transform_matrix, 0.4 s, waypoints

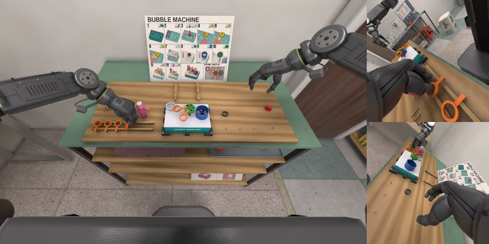R 538 -287 161, 0 1 -100, 37 93 1, 46, tips 13 10 104, 20 69 105, 5 69 106, -8 34 56, -18 34 49. L 462 214 53, -1 -5 -100, 20 98 -5, 0, tips 12 -33 105, 20 -45 105, 5 -45 106, -8 -33 51, -18 -33 46. Base. Head 0 54. Camera 127 0 522, 58 0 -82, 0 -100 0
right matrix: -0.930 0.367 0.001 0.538 0.367 0.930 0.006 -0.287 0.002 0.006 -1.000 0.161; gripper: 0.046; thumb: 0.013 0.010 0.104; index: 0.020 0.069 0.105; middle: 0.005 0.069 0.106; ring: -0.008 0.034 0.056; little: -0.018 0.034 0.049
left matrix: -0.979 0.202 -0.012 0.462 0.202 0.978 -0.052 0.214 0.001 -0.054 -0.999 0.053; gripper: 0.000; thumb: 0.012 -0.033 0.105; index: 0.020 -0.045 0.105; middle: 0.005 -0.045 0.106; ring: -0.008 -0.033 0.051; little: -0.018 -0.033 0.046
base: 0.000 0.000 0.000
head: 0.002 0.951

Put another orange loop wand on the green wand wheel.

right matrix: -0.930 0.367 0.001 0.538 0.367 0.930 0.006 -0.287 0.001 0.006 -1.000 0.161; thumb: 0.012 0.010 0.104; index: 0.020 0.068 0.105; middle: 0.006 0.068 0.106; ring: -0.008 0.033 0.056
left matrix: -1.000 0.021 -0.002 0.479 0.021 0.998 -0.057 0.159 0.001 -0.057 -0.998 0.134; thumb: 0.013 -0.039 0.103; index: 0.019 -0.042 0.104; middle: 0.005 -0.042 0.104; ring: -0.008 -0.034 0.051; little: -0.018 -0.033 0.047
base: 0.000 0.000 0.001
